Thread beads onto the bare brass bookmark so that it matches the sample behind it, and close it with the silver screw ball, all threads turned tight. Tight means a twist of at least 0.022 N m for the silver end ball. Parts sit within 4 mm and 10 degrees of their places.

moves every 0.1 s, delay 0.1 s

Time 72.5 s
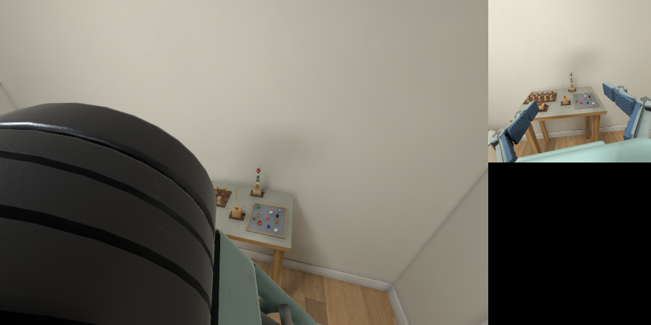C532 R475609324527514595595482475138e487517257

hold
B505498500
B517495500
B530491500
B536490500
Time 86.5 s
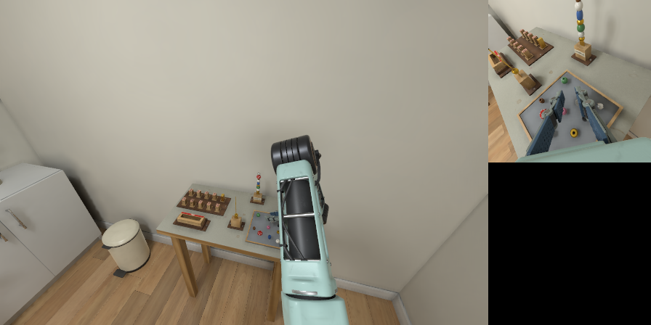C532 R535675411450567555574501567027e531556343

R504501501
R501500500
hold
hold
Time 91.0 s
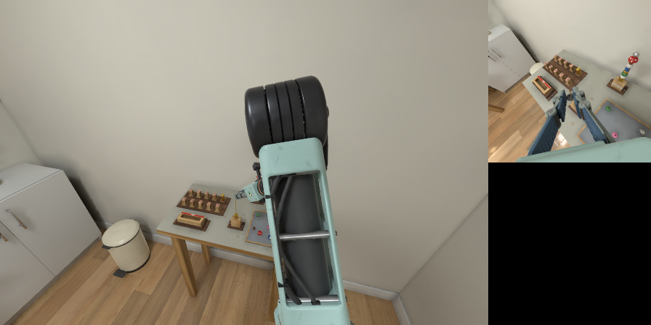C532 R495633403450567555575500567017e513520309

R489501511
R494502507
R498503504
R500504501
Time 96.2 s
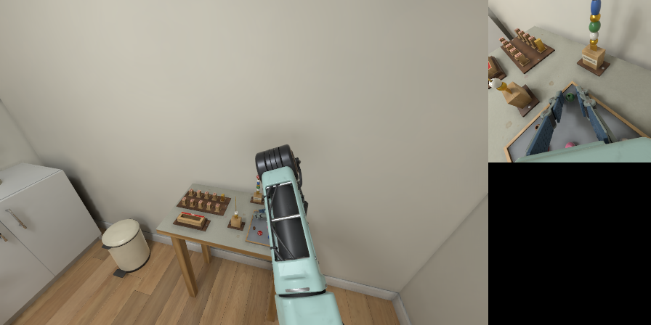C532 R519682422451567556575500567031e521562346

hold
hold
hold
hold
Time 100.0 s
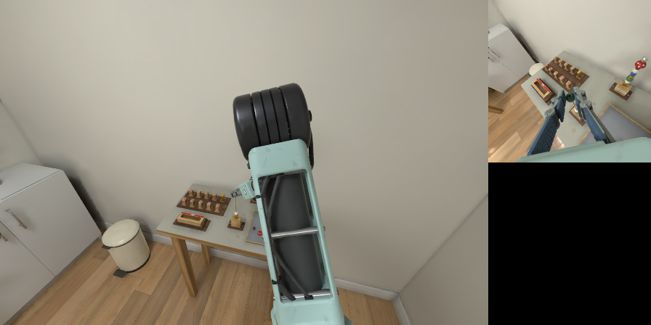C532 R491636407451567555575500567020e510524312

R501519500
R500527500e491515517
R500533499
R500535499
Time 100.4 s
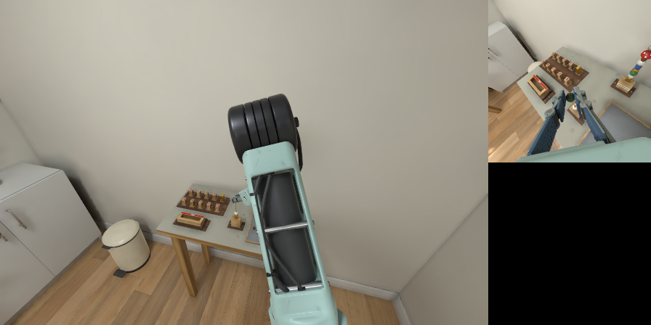C532 R491647407450567555574500567020e507530320

R501533499
R500525500
R500518500
R500508500
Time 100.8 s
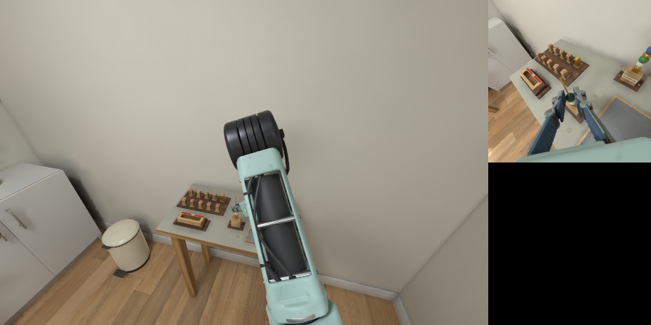C532 R491658407450567556575500567020e505536326

R500502500
hold
hold
R500500500500500500510
hold
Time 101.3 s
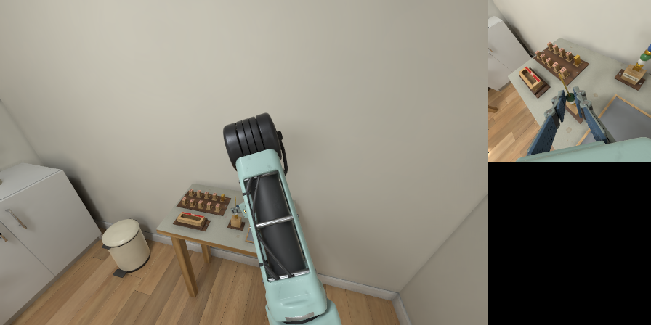C532 R491659407451567556575500567021e505538327

hold
hold
hold
hold
R509498491
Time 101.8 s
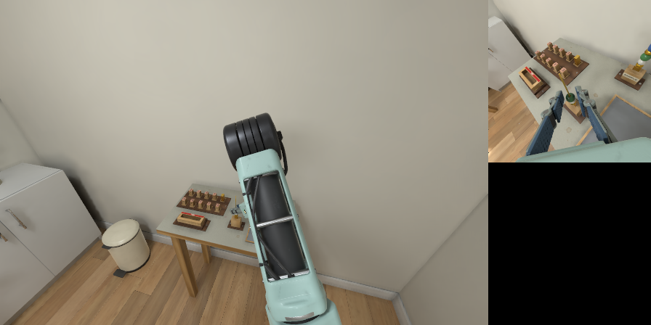C532 R491659407451567556575500567030e505538327

R519497482500501500496
R532502481500502500500
R541510485499503500500
R547517490499504500500e515512515
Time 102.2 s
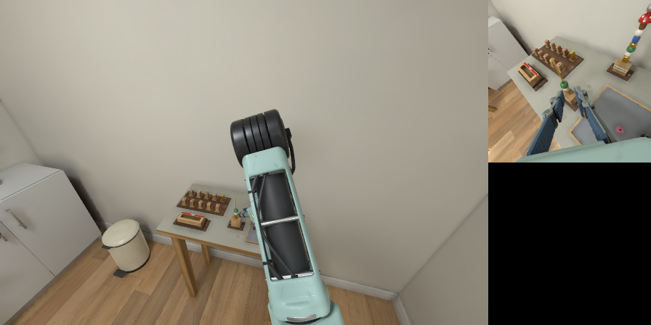C532 R504660400452567557577500564026e510537328

R548519493499505500500e515517518
R548520494499505499500
R547519494499505499500
R547519493499506500500
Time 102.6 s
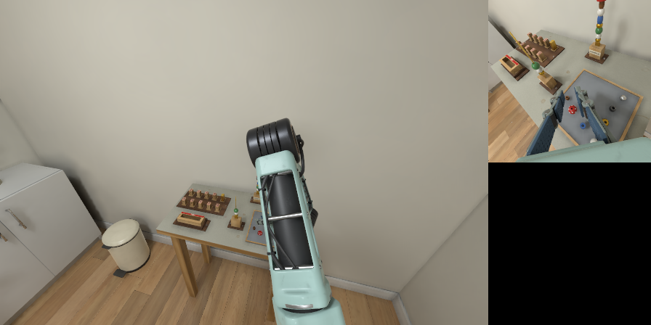C532 R523668398457568559581500559026e516542334

R544517494500505500500
R534513496500504499500
R522509497499503499500
R511505498
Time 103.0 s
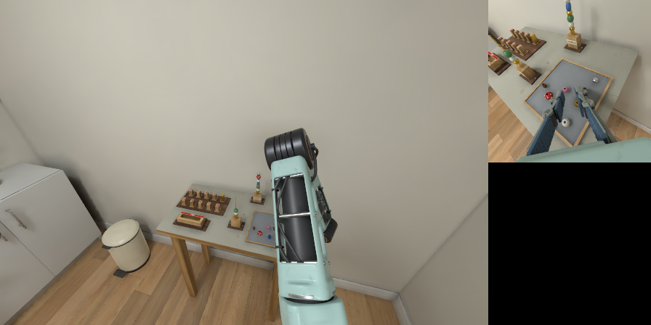C532 R539674396461568562584500554026e525549340

R505502499
hold
hold
hold
hold
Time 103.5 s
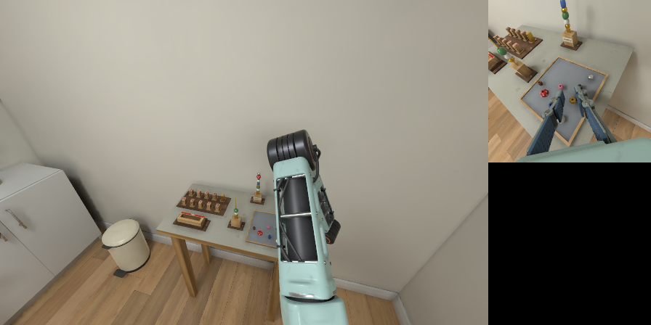C532 R542675395462569561585500553026e527551341

hold
R500506501
R500511502e498512507
R500513502
R499512501
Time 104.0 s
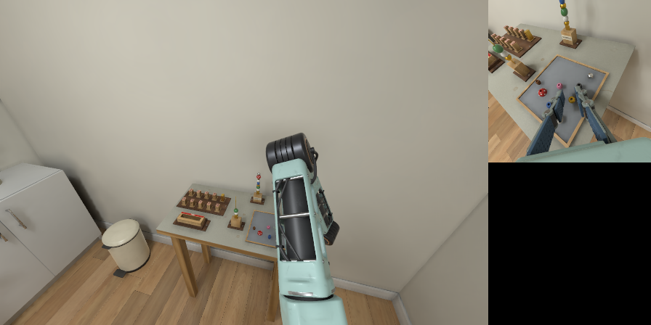C532 R542678396462569561585500553026e527553342

R500509500
R500506500
hold
hold
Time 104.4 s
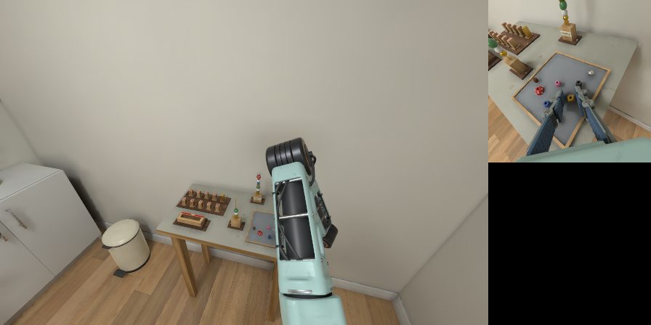C532 R542682396462569562585500553026e527557344

R501501500500501500488
hold
R500500500500500500500
hold
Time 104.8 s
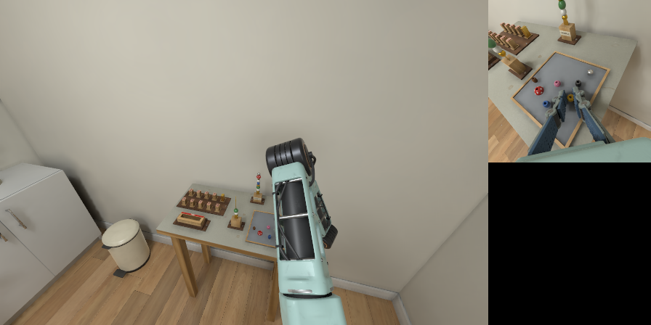C532 R542682396462569562585500552017e527557344

hold
R500500500500500500497
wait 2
R499487500
R496474500
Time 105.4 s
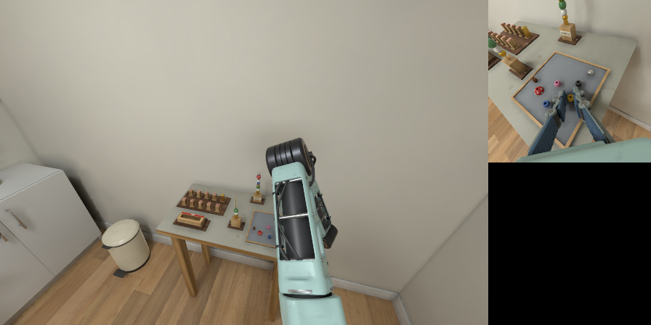C532 R542680396462569562585500552017e527555343

R486463502500498500500
R475460504500497500500
R467461506500496500500e479466474
R463465506500496500500e479471474
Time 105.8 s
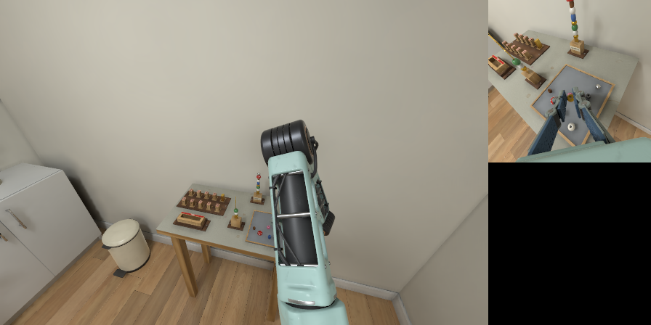C532 R532663397460569560583500555017e520540333

R460467507500496500500e482473473
R459467506500495500500e485475472
R460467505500495501500e487477472
R461467506500495501500
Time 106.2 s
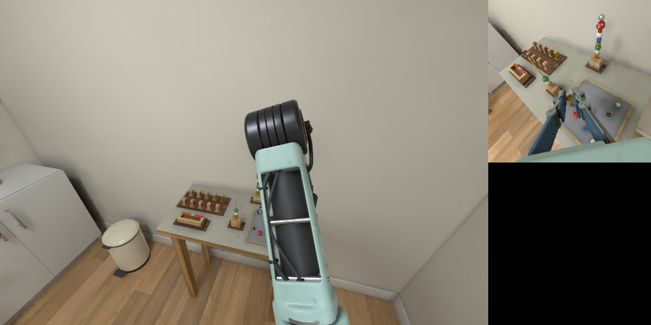C532 R514649400456569558579500561017e513529321

R460467506500495500500
R462469506500496500500
R471476505500497501500
R481483504500497501500
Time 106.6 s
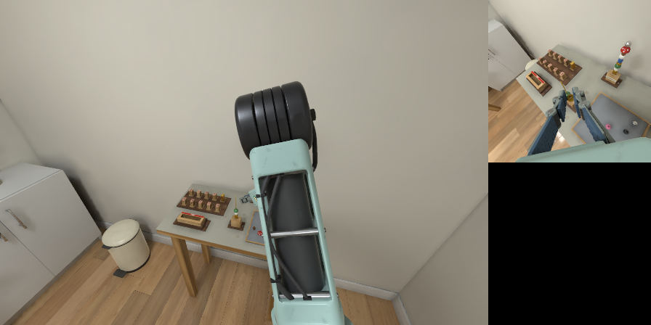C532 R499636402453569555576500565016e511522310

R490491502
R496497500
R499499500
hold
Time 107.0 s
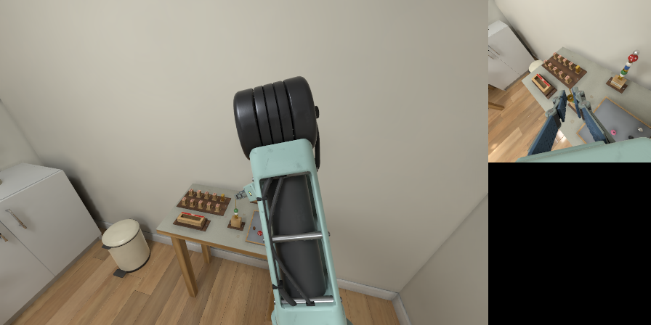C532 R496633402451569554575500567016e510521308

hold
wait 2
R495500505
R491500510
R489501512
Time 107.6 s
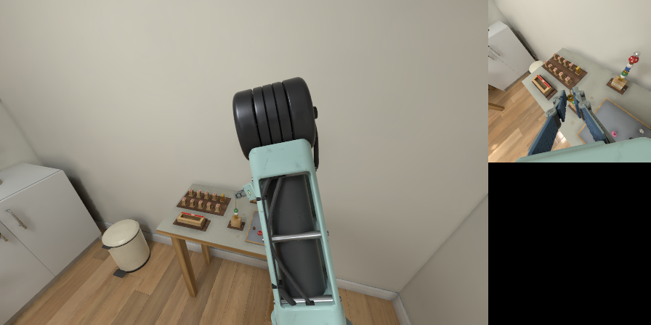C532 R494633404451569554574501567017e510521309

R491502511
R495502507
R498503503
R499505500
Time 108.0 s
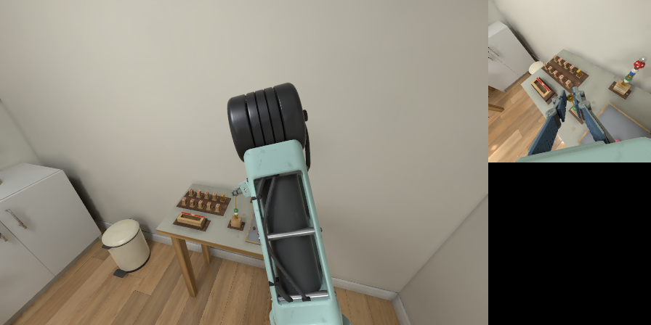C532 R491634408451569554574501567017e508523311

R500508500
R500515500
R500523500
R500532499
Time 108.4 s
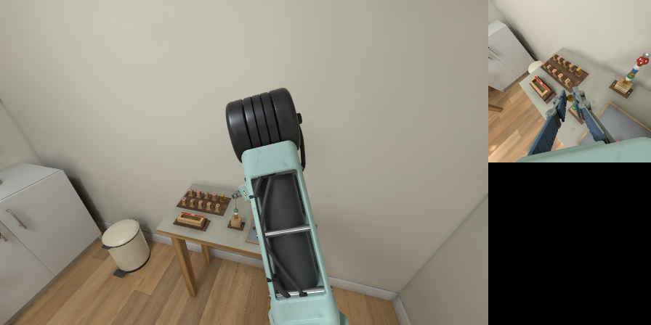C532 R491641408451569554574501567017e507526316

R500536499e489521522
R500530500
R500522500
R501511500
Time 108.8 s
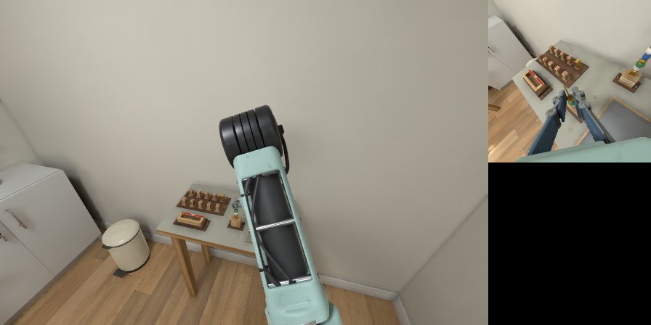C532 R491654408451569554574501567017e504534324

hold
R500500500500501499500
hold
hold
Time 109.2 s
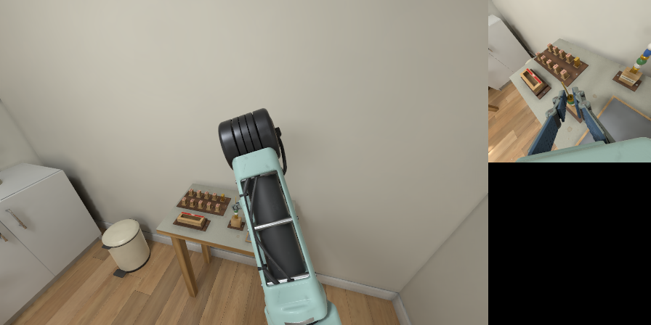C532 R491655408452569554575500566017e503535324

R500499500500499500511
hold
hold
hold
